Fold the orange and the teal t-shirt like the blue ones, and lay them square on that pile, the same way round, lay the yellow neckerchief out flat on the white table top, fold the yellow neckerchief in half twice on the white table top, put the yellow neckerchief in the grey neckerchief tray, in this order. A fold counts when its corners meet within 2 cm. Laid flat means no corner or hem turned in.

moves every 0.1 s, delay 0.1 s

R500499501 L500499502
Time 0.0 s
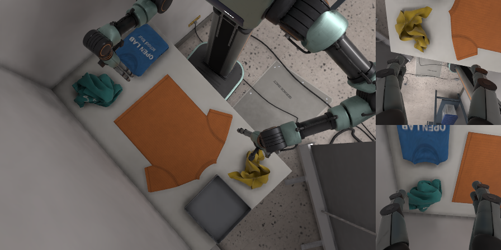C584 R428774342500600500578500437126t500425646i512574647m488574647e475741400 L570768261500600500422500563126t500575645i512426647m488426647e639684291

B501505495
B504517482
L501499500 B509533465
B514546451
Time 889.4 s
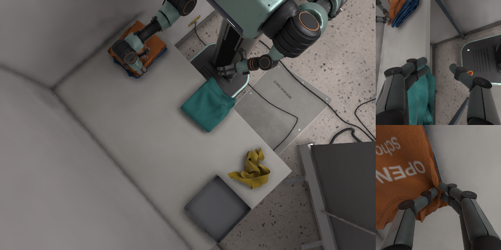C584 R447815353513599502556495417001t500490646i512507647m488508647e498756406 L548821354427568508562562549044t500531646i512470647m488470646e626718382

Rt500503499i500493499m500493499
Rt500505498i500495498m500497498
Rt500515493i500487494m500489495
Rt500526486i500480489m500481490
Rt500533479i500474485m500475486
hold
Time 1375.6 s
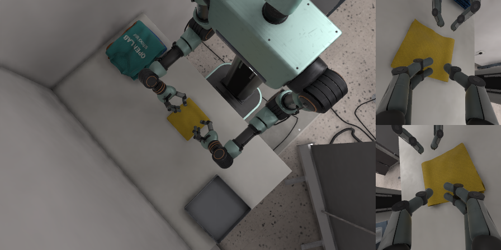C584 R496815306557572461421536451020t500481646i512518647m488518647e524762382 L518815283463568564557463573020t500519645i512482646m488482647e600762298

R515511508489492505500 L511512512498507513500
R515515509490493504500 L511516512498506512500
R511516507492495503500 L509516508498505510500
R507515504494496502500 L507515505499504507500
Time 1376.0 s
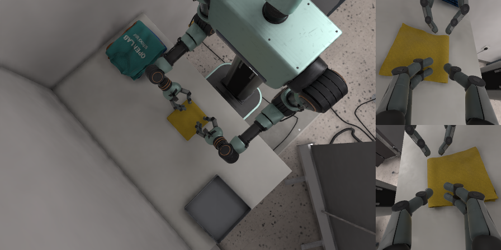C584 R502819309557570457425523438020t500481646i512518647m488518647e529761387 L522820288457563565569477568020t500519645i512482646m488482647e606761301

R504512502 L504512502499502504500
R502508500499499501500 L501508500
R502505500 L501505500
R502504500 L501504500
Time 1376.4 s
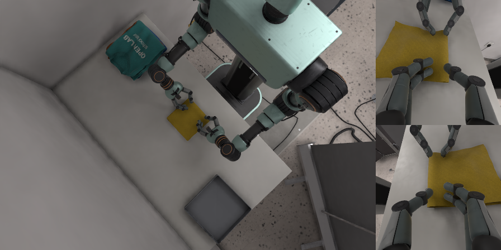C584 R503824311557568455427518434020t500481646i512518647m488518647e529761388 L523824289455561566573483566020t500519645i512482646m488482647e607761301

R502503500 L502504500
R502502500
R502502500 L502502499
hold
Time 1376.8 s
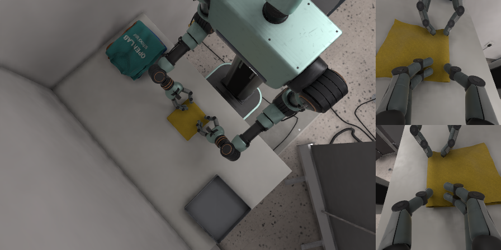C584 R503825310557569455427517434020t500481646i512518647m488518647e529761388 L523825289455561565573483566020t500519645i512482646m488482646e607761301

R502502500 L502502500
Rm500501500
L502502500
hold
Lm500499501
Rm500502501
Lm500498501
R503502501 L503502501
R504502502 L504502502
R505502503m500502501 L505502503
R507502505 L507502505m500498501
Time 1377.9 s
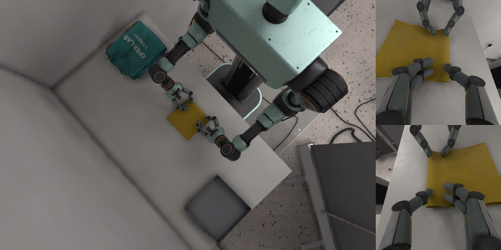C584 R504825311557569454427517434020t500481646i512518647m488518646e529761388 L523825290455561565573483566020t500519645i512482646m488482646e607761301

R509502507 L509502507
R511502509 L511502508
R512502509 L512502509
R512502509 L512503509
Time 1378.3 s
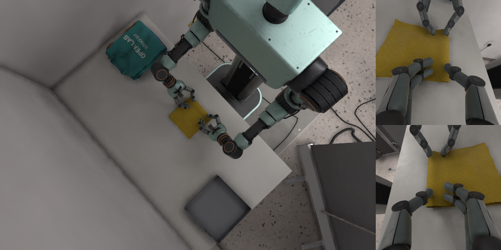C584 R506825313557569454427517434020t500481646i512518647m488518646e531761390 L526825292455561565573483566020t500519645i512482646m488482647e609761303

R512502509 L512503509
R512502509m500502502 L511503508
R512502508 L512503509
R511502508 L512503509
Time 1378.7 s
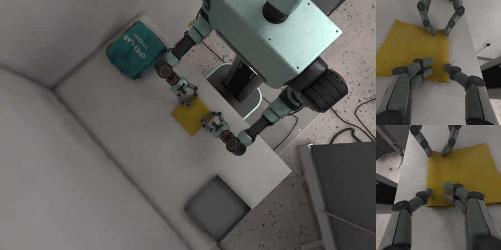C584 R510825317557569454427517434020t500481646i512518647m488518647e535759393 L529825295455561565573483566020t500519645i512482646m488482647e612760306

R510502508 L511503508
R509503507 L509503506
R507503505m500501500 L506503504
R505503503 L505503503
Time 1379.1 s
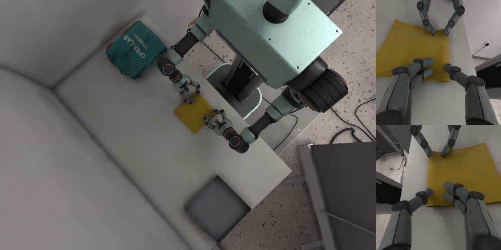C584 R513825319557569454427517434020t500481646i512518647m488519647e537758396 L532825298455561565573483566020t500519645i512482646m488482647e615759308

hold
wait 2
R504502502 L504503502
R505502503m500501500
R506502504 L506502504
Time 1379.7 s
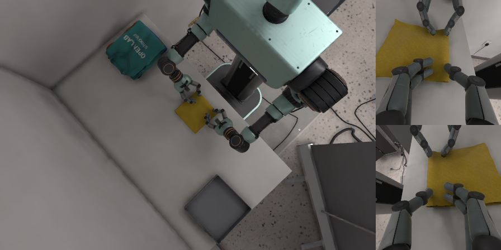C584 R513825320557569454427517434020t500481646i512518647m488518647e538758397 L533825298455561565573483566020t500519645i512482646m488482647e616759309

R508502505 L508502505m500499500
R510502507 L510502507
R512502508 L511502509
R512502509 L512502510
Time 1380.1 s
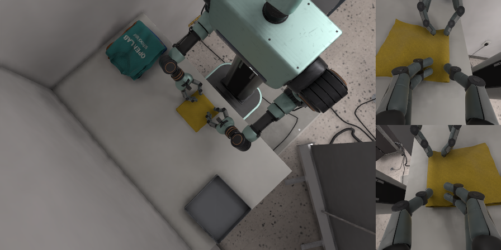C584 R515825321557569455427517434020t500481646i512518647m488518646e540757398 L535825300455561565573483566020t500519645i512482646m488482646e618758311

R512502509m500501501 L512502509
R512502510 L512502509
R512501509 L512502509
R512502509 L512502509
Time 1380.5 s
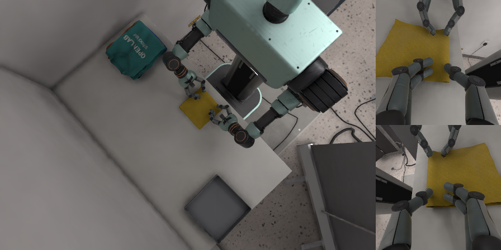C584 R519825325557569454427517434020t500481646i512518647m488518646e543756401 L539825304455561565573483566020t500519645i512482646m488482646e621756314

R513502509 L512502509
R512502509 L512502509m500500501
R513502510m500500501 L512502510
R512501510 L512502510
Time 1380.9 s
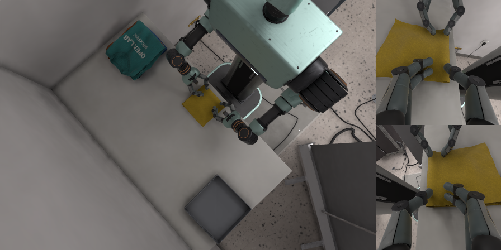C584 R523825328557569454427517434020t500481646i512518647m488518647e547754404 L543825307455561565573483566020t500519645i512482646m488482646e624754317

R513501509 L512502509
R512502509 L512502509
R512502509 L512502509
R512502509 L513502510
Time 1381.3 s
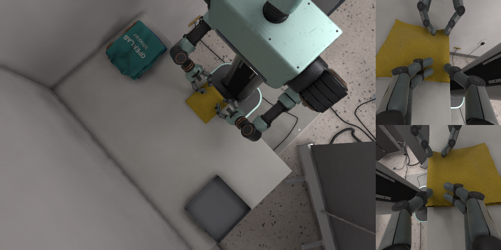C584 R527825332557569455427517434020t500481646i512518647m488518647e550751407 L547825311455561565573483566020t500519645i512482646m488482647e627752319

R512502509m500501500 L512501510
R511501508 L511502508
R509501507 L508502506
R507502504 L506502504m500499500
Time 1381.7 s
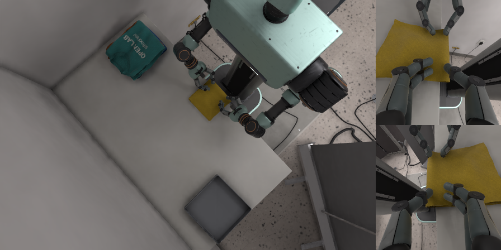C584 R531825336557569455427517434020t500481646i512518647m488518647e553749410 L551825314455561565573483566020t500519645i512482646m488482647e630750322

R505502502 L505502503
Rm500500499
hold
hold
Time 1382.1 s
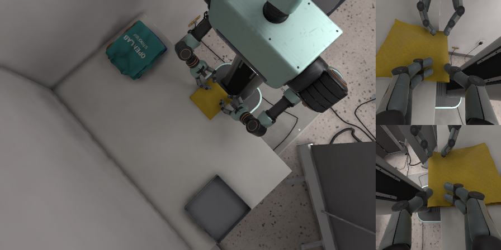C584 R532825337557569455427517434020t500481646i512518647m488518646e554748410 L552825315455561565573483566020t500519645i512482646m488482647e631749323

hold
Rm500501501
R502500500t500491500i500508500m500510501 L502501501t500509500i500491500m500489500
R502499500499500501500t500483500i500517500m500521501 L502500501499500501500t500517500i500483500m500478500
R502497501498500503500m500524500 L503497501498500502500m500476499
R503494501496500505500m500521499 L503494501496500504500m500478499
R504493501495501507500m500514499 L503493501494500506500
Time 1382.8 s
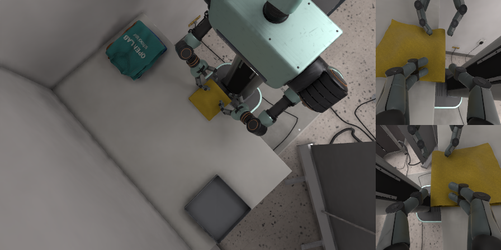C584 R533825337556569454427515434046t500468646i512531647m488532647e555747411 L552825316454561564573485567047t500532646i512469646m488468646e631748324

R505493502493501508500m500499500 L504494502492499507500m500501500
R505495503493500509500m500493501 L505496503491499508500m500507501
R505497504492500510500 L506498504491499509500m500509501
R505499504492501511500m500495500 L506499503491499509500
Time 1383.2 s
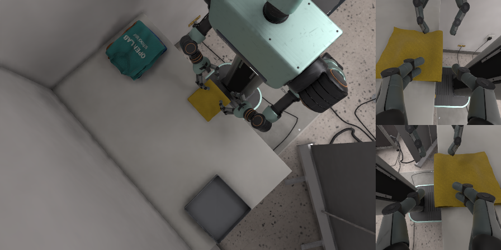C584 R533822338548570448425502434057t500464646i512535647m488541646e560742415 L553822316448563557573499568057t500536645i512465646m488459646e635744329

R505500504492501511500m500497500 L506500503490499509500
R506500504492500510500 L507501503490499509500
R506501505492500510500 L508501503490499509500
R506501506492501510500 L508501503491499509500
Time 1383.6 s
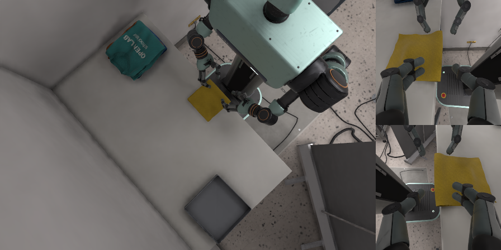C584 R534821339537570439426483435054t500464646i512535647m488535647e565736419 L555822318440564548572517568054t500536645i512465646m488465646e639738333

R505501505492501510500 L507501503491499508500
R505501505492501510500 L507501503491499508500
R505501505492501510500 L507501503490499509500
R505501504492500510500 L506502503490499509500
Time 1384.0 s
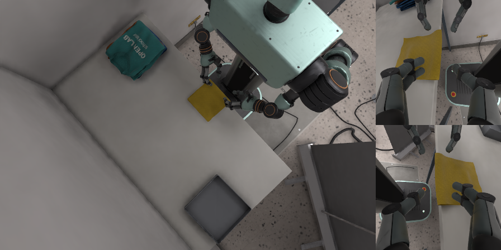C584 R536821341527567431429465439054t500464646i512535647m488535647e568731422 L557821319432562539568534565054t500536645i512465646m488465646e643733336

R505502504492500511500 L506503503491499508500
R505503504492501511500 L506504503491499509500
R505504504493501510500 L506504503491499509500
R504505504493500510500 L506505503490499509500
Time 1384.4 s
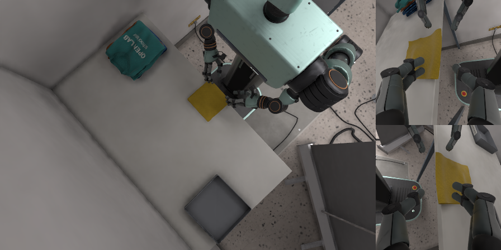C584 R537822343517562423435448444054t500464646i512535647m488535647e570727424 L559822320424558530562551560054t500536645i512465646m488465646e644730338

R504506504492500510500 L505506502490499509500
R504506504492501510500 L506507503490499509500
R504506504492501510500 L505507502490499508500
R504507503492500511500 L505507502490499508500
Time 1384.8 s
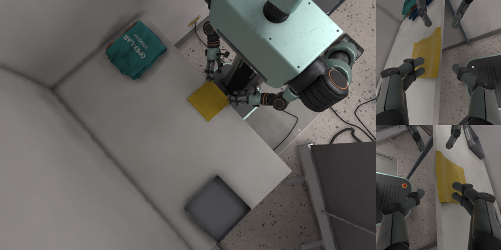C584 R538824345508555417443434451054t500464646i512535647m488535647e570727424 L560824320417551521554566553054t500536645i512465646m488465646e645730339

R503507502492500511500 L504507501491499509500
R503507501492500510500 L503508502491500509500
R502508501492501510500 L502509501490500509500
R502510501492501511500 L502510501490499509500
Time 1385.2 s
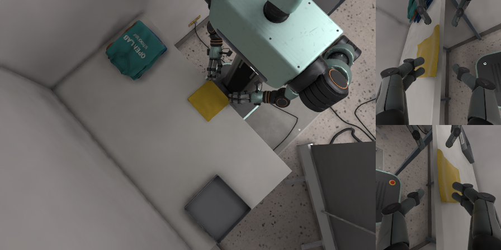C584 R538826346500546411453422459054t500464646i512535647m488535647e568729423 L561826321411543513544578544054t500536645i512465646m488465646e643732338

R502511500492500511500 L502511501490499508500
R502511500493500510500 L502511501491499508500
R502510500493500510500 L501510501491499508500
R500509499493501509500 L499509499492499508500
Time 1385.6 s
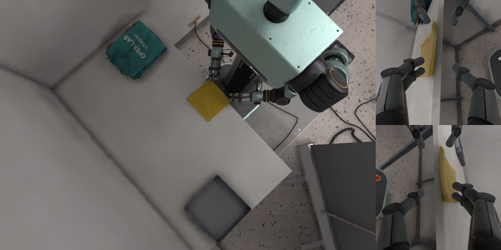C584 R539830346494535407465412469054t500464646i512535647m488535647e565735420 L561830321406534507534588532054t500536645i512465646m488465646e640737335

R496507495495501507500 L496507495493500506500
R494504493497500504500 L494505494496500503500
R495502494 L495503495498500501500
R498502497499500501500 L498502497499500501500
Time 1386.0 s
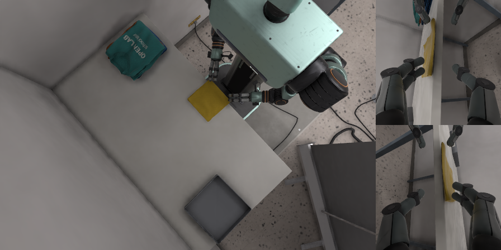C584 R537832344489527404474406477054t500464646i512535647m488535647e561740416 L559832320403526503526594524054t500536645i512465646m488465646e636742332

R500501499500500501500
hold
hold
hold
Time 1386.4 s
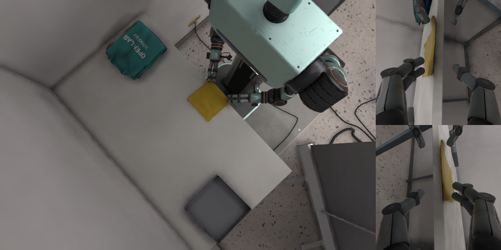C584 R536832343489526404475406477054t500464646i512535647m488535647e561741416 L558832319403525503525594523054t500536645i512465646m488465646e635743331

hold
hold
R501502500 L501502500
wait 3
R499502497 L498503498
